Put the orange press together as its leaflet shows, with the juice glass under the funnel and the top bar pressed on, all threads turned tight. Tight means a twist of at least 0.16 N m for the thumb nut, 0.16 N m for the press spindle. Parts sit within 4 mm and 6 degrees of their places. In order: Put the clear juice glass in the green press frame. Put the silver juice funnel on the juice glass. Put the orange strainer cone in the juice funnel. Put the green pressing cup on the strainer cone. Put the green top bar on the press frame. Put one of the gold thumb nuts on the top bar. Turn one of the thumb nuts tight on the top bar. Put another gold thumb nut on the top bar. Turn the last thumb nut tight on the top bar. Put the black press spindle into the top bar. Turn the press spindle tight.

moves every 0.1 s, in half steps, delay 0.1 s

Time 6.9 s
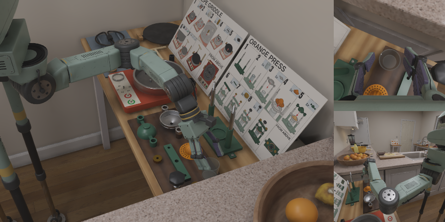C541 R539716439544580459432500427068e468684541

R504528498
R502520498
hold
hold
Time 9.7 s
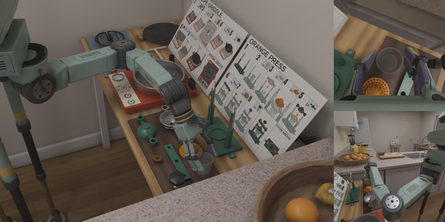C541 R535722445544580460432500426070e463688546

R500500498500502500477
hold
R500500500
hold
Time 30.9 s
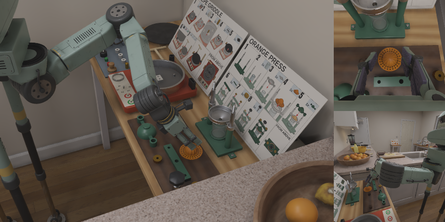C541 R524719466554582521536500407057e465650538

R504540500
R504532502
R502522502
R500514500
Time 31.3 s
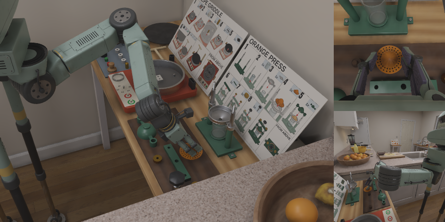C541 R525727466554582521536500407057e467654537

R500508500
hold
hold
R500500500500500500482
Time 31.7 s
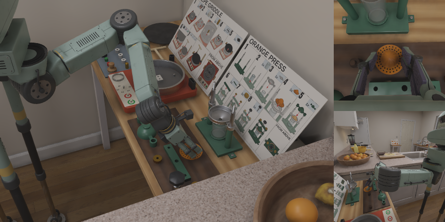C541 R525728466554582521536500407057e468655537

hold
hold
hold
hold
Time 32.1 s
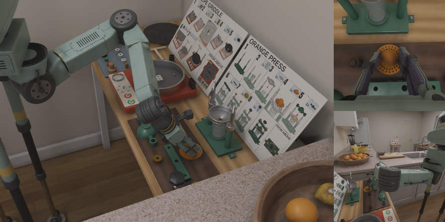C541 R525728466554582521536500407042e468655537

hold
R500500500500500500495
hold
hold
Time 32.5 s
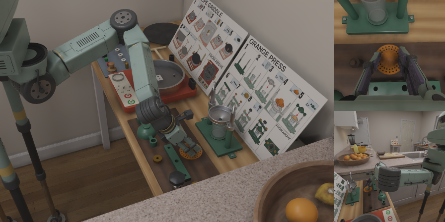C541 R525728466554582521536500407042e468655537

hold
hold
R500486500
R500472502
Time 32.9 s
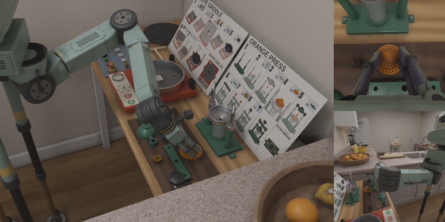C541 R525728466554582521536500407042e468655537

R502448506
R505430512500498500500
R507416520e475470517
R510410528500498500500e477494525
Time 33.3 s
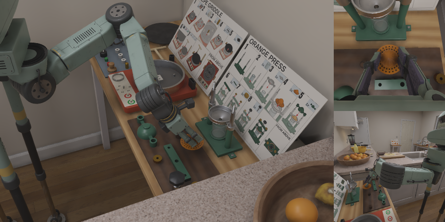C541 R525715468554582521537500407041e465650539

R520414537e477500525
R532420542500498498500e477488519
R548440541
R565462542502498500500
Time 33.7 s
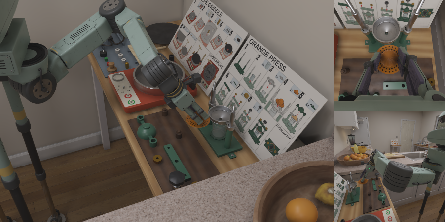C541 R531697476554582521538500407041e459648544

R574486540
R576502534
R562516527
R543526518
